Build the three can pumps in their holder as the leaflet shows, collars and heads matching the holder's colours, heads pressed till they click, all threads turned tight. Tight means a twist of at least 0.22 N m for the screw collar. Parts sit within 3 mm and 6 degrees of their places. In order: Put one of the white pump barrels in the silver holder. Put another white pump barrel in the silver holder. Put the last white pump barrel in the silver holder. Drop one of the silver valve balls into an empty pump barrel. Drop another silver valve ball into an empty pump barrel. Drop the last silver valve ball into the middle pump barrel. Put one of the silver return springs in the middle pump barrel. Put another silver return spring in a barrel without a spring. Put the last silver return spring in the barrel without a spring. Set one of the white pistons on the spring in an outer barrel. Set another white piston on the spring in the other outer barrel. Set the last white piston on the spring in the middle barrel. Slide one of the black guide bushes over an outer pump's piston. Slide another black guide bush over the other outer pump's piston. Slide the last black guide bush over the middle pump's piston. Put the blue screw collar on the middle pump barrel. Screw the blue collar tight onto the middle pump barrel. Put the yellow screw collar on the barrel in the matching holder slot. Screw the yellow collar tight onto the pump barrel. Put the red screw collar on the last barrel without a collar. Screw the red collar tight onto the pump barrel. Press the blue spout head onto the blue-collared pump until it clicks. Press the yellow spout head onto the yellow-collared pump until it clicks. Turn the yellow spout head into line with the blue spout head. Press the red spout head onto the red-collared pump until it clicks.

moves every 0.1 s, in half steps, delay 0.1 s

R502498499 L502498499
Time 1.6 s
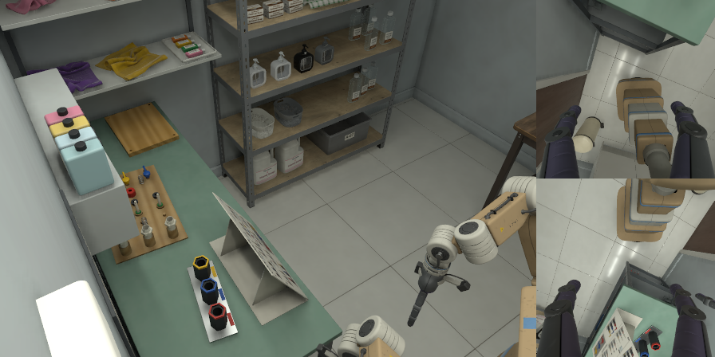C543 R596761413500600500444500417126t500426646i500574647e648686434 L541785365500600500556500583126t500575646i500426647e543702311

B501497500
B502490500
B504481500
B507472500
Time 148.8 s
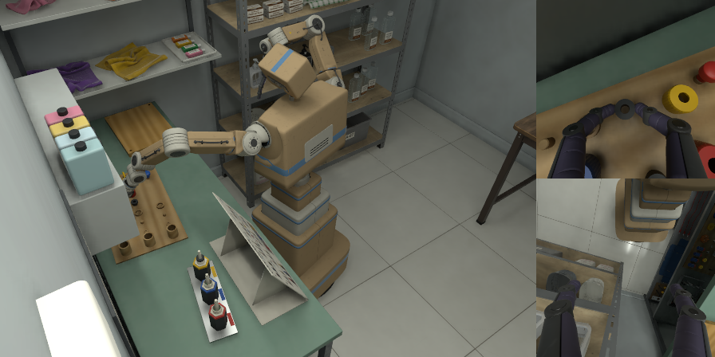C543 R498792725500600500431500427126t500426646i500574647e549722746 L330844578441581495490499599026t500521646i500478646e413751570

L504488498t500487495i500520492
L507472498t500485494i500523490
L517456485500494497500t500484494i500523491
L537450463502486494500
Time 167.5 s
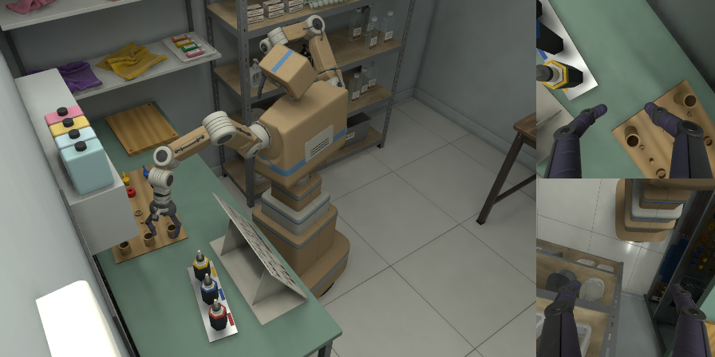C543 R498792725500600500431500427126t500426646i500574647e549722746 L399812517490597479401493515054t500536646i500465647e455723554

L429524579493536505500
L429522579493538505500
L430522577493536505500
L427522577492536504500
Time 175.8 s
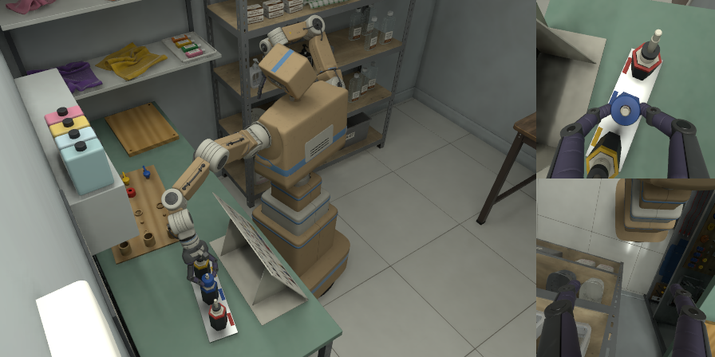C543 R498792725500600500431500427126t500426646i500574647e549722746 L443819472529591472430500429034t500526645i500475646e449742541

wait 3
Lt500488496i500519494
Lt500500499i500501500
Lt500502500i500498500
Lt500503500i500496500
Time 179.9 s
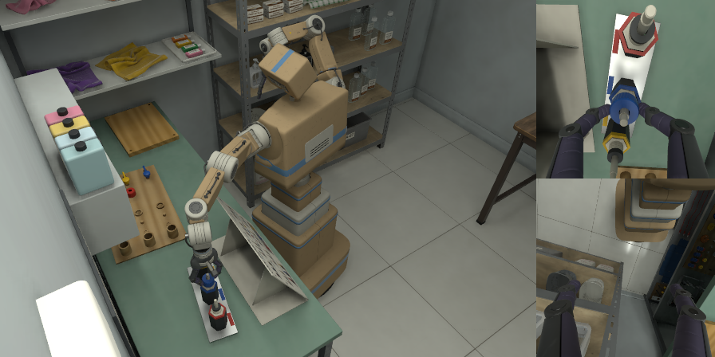C543 R498792725500600500431500427126t500426646i500574647e549722746 L443819471500600500417500445034t500524646i500473646e458749535

L504496501500606500500
L504498501502602501500
L504498501502606501500
L504496501499604502500
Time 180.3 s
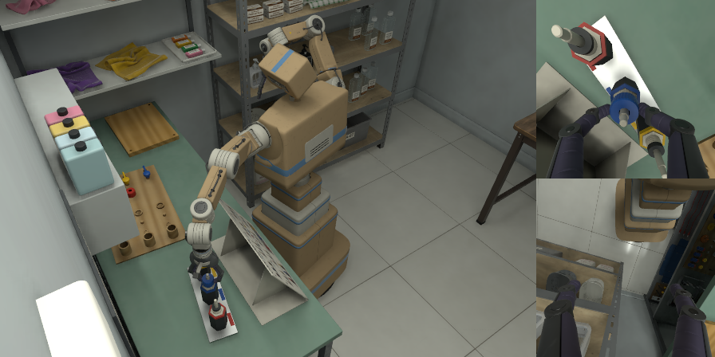C543 R498792725500600500431500427126t500426646i500574647e549722746 L443819471500600500401500516034t500524646i500473646e459746536

L506496499499604502500
L506496499500602500500
L504496498500604500500
L503498500499604502500
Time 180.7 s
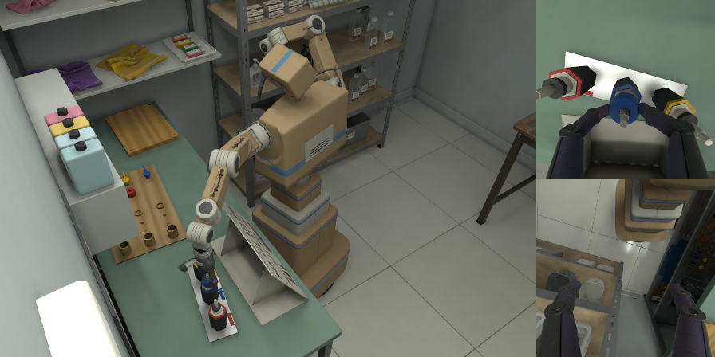C543 R498792725500600500431500427126t500426646i500574647e549722746 L443820472500600500446500584034t500524646i500474646e460745536

L503496500499602502500
L503496500500598500500t500482494i500528490
L503496500500562500500t500494499i500510498
L503496500500524500500t500501500i500499500
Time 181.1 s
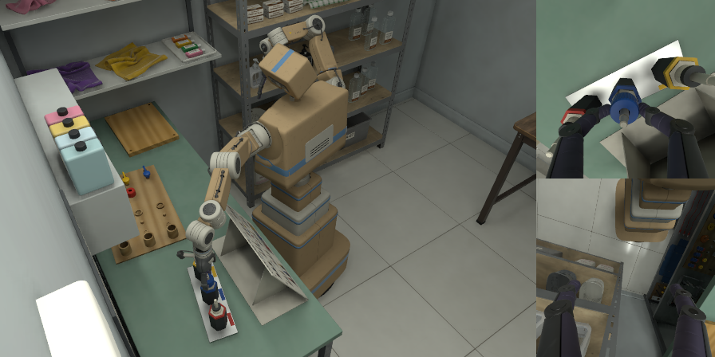C543 R498792725500600500431500427126t500426646i500574647e549722746 L443820472500600500506500600034t500524646i500474646e460747535

Lt500503500i500497500
L503498500t500504500i500495500
Lt500508500i500493500
Li500496500
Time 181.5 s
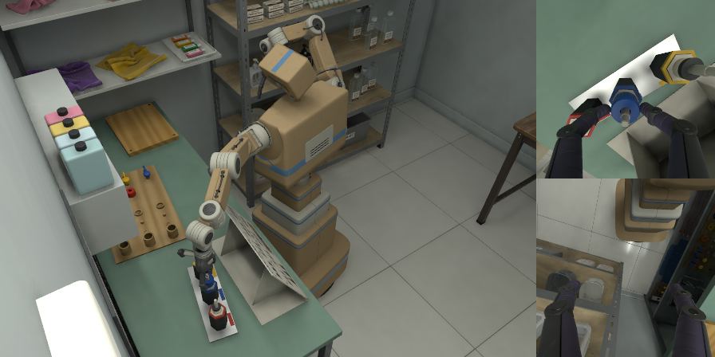C543 R498792725500600500431500427126t500426646i500574647e548722746 L443819471500600500516500599043t500529646i500469647e460747535

Lt500503500
hold
hold
L503498500500456500500
L503498500500410500500
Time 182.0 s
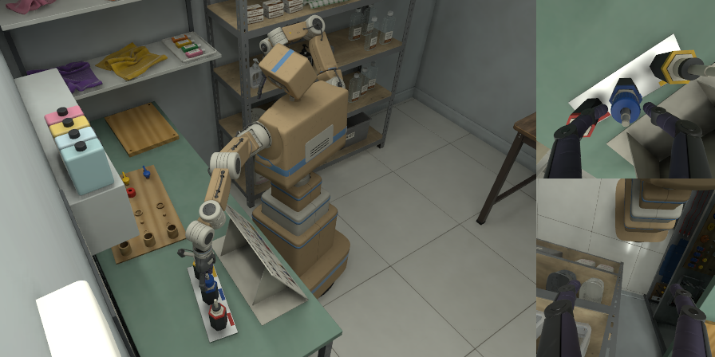C543 R498792725500600500431500427126t500426646i500574647e548722746 L443820471500600500516500599050t500534646i500466647e460747535

L502496501499390502500
L503496503499388502500
L503496503500388500500
L502498501500388500500
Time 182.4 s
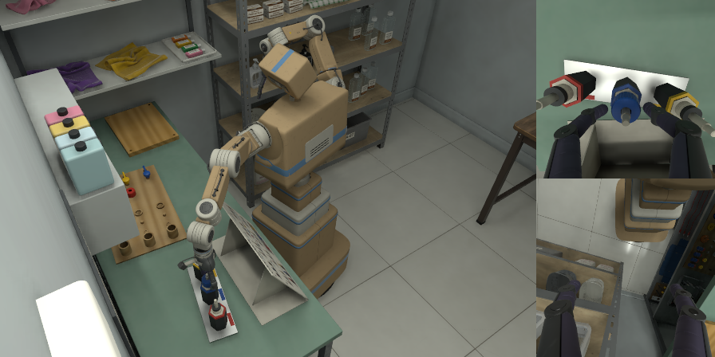C543 R498792725500600500431500427126t500426646i500574647e548722746 L444819471499600500439500580050t500534646i500466647e460745536

L501498498500386500500
L503498500500386500500
L502498501501386498500
L502496501501388498500e485524493
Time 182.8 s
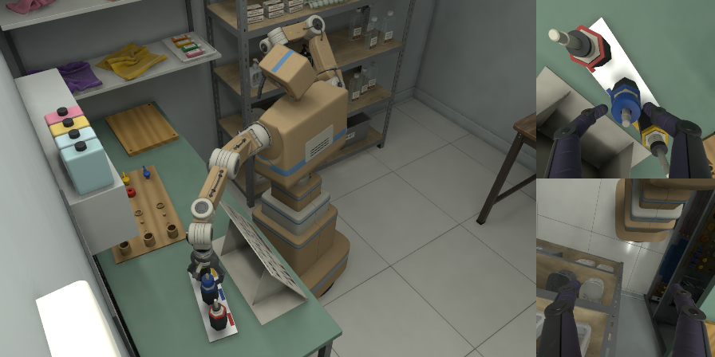C543 R498792725500600500431500427126t500426646i500574647e548722746 L444820471499600500401499511050t500534646i500466647e460746535

L502496501500386500500
L504498501500386500500
L504498501501388498500
L502498501501388498500e475540493
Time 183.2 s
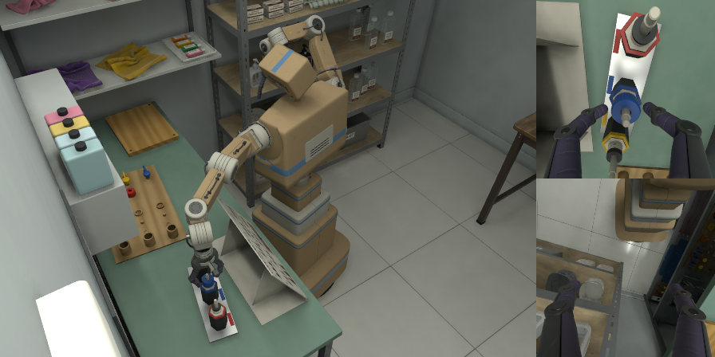C543 R498792725500600500431500427126t500426646i500574647e549722746 L444819471499600500418499443050t500534646i500466647e458749534

L502498501501390498500
L503498503500388500500
L503498503500388500500e491514498
L503498503501388498500e497502500
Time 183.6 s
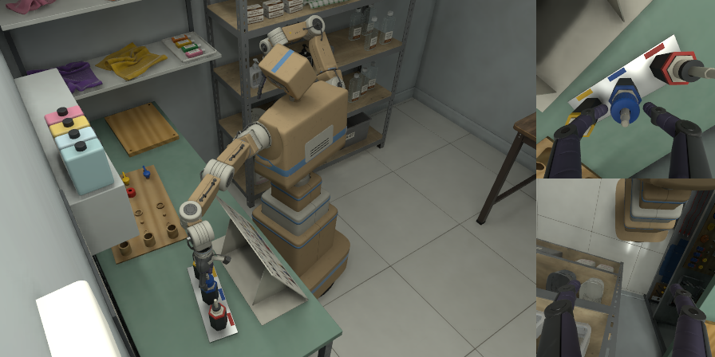C543 R498792725500600500431500427126t500426646i500574647e549723746 L443819471499600500496500400050t500534646i500466647e454756533

L503496503501390498500e500498500
L503496503500386500500e500500500
L503498500500386500500e498504499
L503498500502386501500e498506499
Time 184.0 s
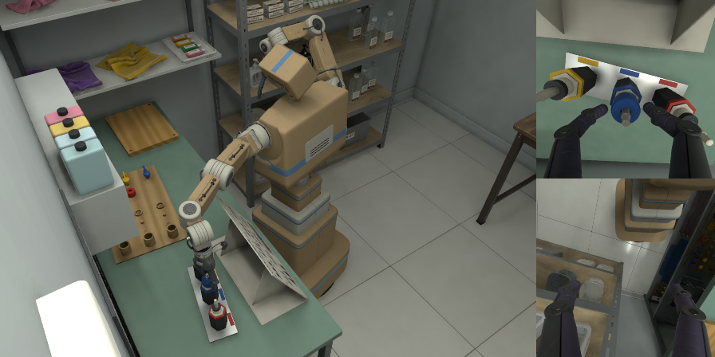C543 R498792725500600500431500427126t500426646i500574647e549722746 L443819471500600500569500428050t500534646i500466647e453756533

L503498503502388501500e500502500
L503498503500386500500e500500500
L504496501500386500500e500500500
L503496500500386500500e500500500
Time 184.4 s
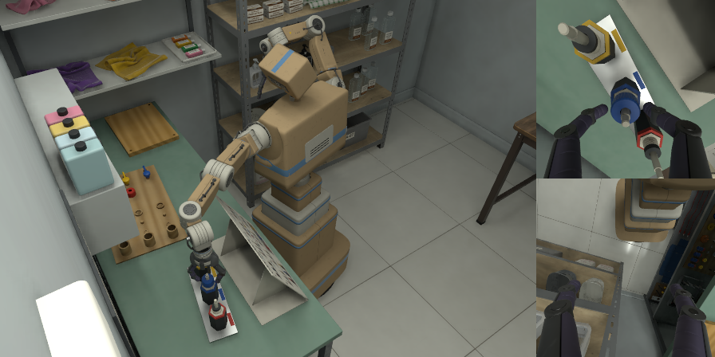C543 R498792725500600500431500427126t500426646i500574647e549723746 L443819471500600500600500500050t500534646i500466647e453756533

L503498500500386500500
L503498503500384500500t500495500i500505500e498504499
L502498501499386502500e500498500
L504496501500394500500t500494500i500505500e500500500
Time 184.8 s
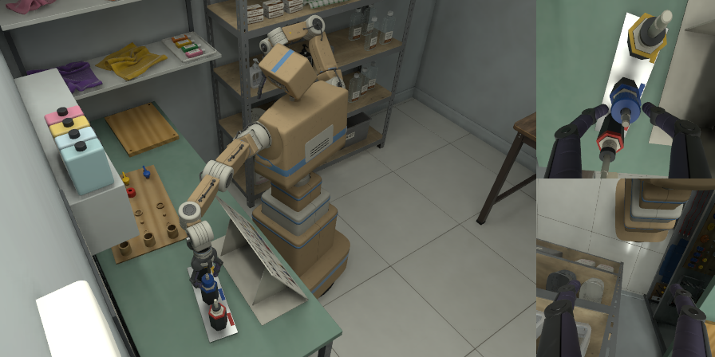C543 R498792725500600500431500427126t500426646i500574647e549722746 L443820471500600500568500573046t500531646i500469647e453757533

L503498503500432500500t500494500i500505500
L502498501500474500500t500494500i500505500
Lt500496499i500506499
Lt500487495i500520494
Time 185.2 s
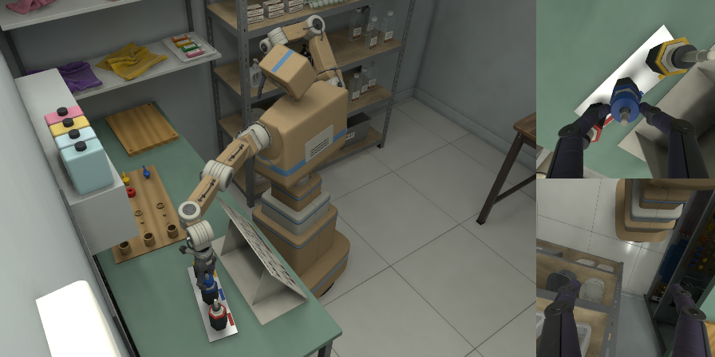C543 R498792725500600500431500427126t500426646i500574647e549722746 L444819471500600500534500594038t500527647i500472647e453757533

L502498501499508502500t500478491i500532487
L502498501499546502500t500476490i500535485
L504498501500586500500t500476491i500535485
L504498501500608500500t500476491
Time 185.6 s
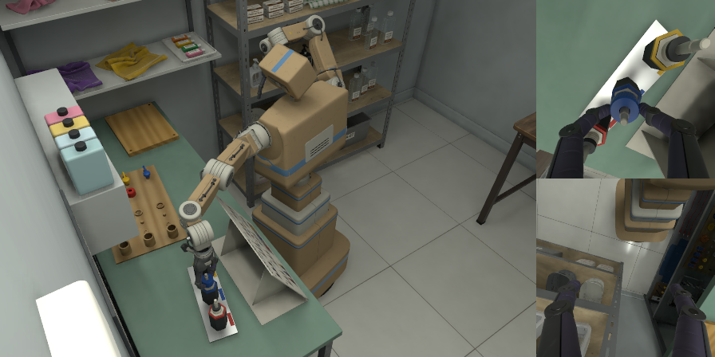C543 R498792725500600500431500427126t500426646i500574647e548722746 L443820471500600500553500585035t500525645i500473646e453756533

L502498501500614500500
L502498501500614500500
L502498501500610500500
L503498503502614501500
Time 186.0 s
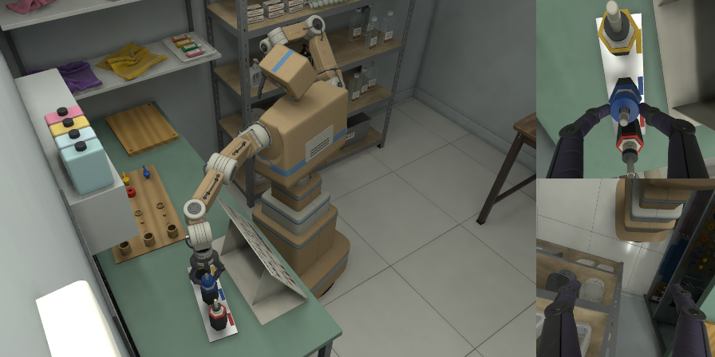C543 R498792725500600500431500427126t500426646i500574647e548722746 L444820471500600500598500520035t500525645i500473646e457750534

L503498503502612501500
L503498503499612502500
L503498503499612502500
L503498503500614500500
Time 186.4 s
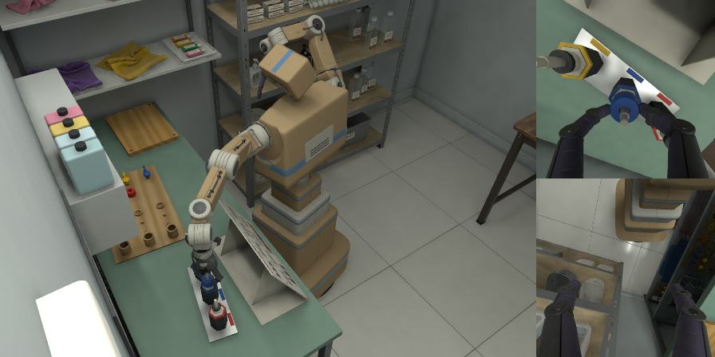C543 R498792725500600500431500427126t500426646i500574647e549722746 L443820471500600500582500443035t500525645i500473646e459747535

L503498503500614500500
L504498501500610500500
L506498502500612500500
L504498501500614500500
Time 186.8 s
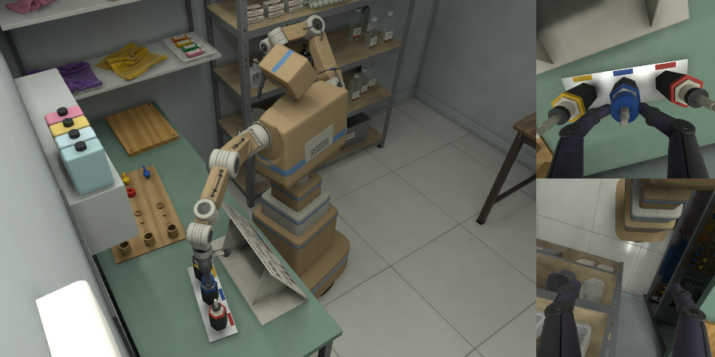C543 R498792725500600500431500427126t500426646i500574647e549722746 L443820471500600500515500401034t500525645i500473646e460745536

L504498501500612500500
L504498501500612500500e500502500
L506498499500612500500
L506498499500614500500e500500500
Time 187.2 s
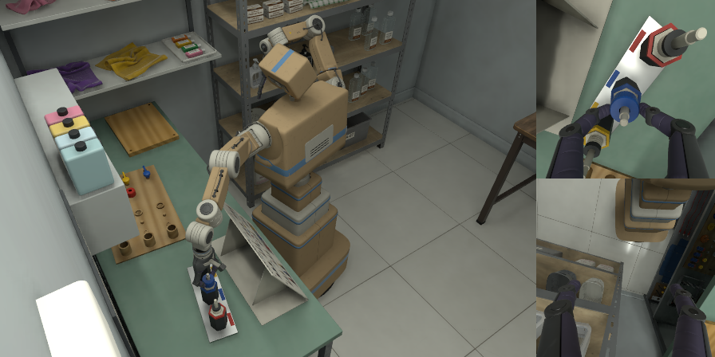C543 R498792725500600500431500427126t500426646i500574647e549722746 L443820472500600500438500421034t500525645i500473646e460746535

L506498499500614500500
L506498499499614502500
L503498500500612500500e502504501
L503498500500612500500
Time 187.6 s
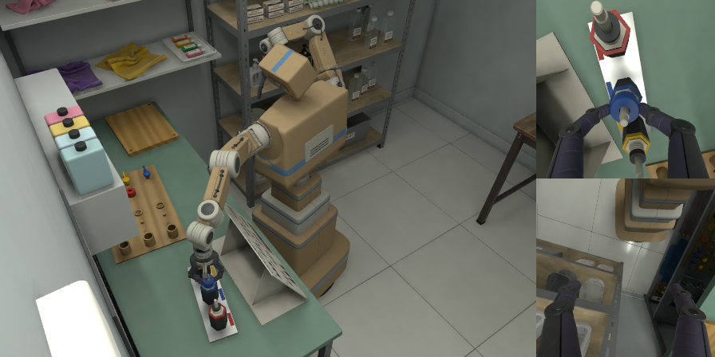C543 R498792725500600500431500427126t500426646i500574647e548722746 L443820472500600500400500492034t500525645i500473646e460746535

L503498500500612500500e497502500
L504498498500614500500
L503498500499614502500
L503498500499614502500e497500500
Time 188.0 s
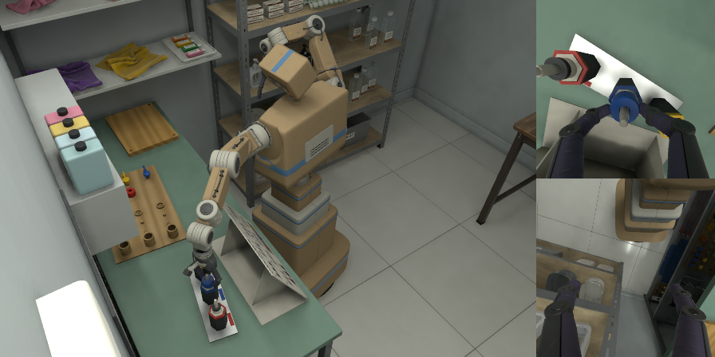C543 R498792725500600500431500427126t500426646i500574647e548722746 L444820472500600500425500566034t500525645i500473646e460746535

L503498500500614500500
L503498500500614500500
L501498498500606500500t500482494i500528490
L502498501500570500500t500494499i500510498
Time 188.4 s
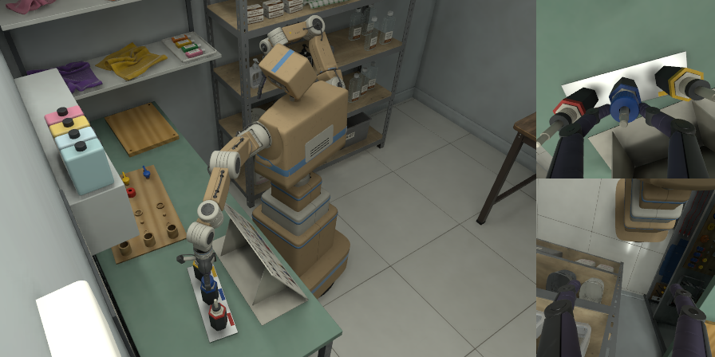C543 R498792725500600500431500427126t500426646i500574647e548722746 L444820471500600500496500600034t500525645i500473646e460746535

L502498501t500501500i500499500
Lt500503500i500497500
Lt500504500i500495500
Lt500507500i500494500
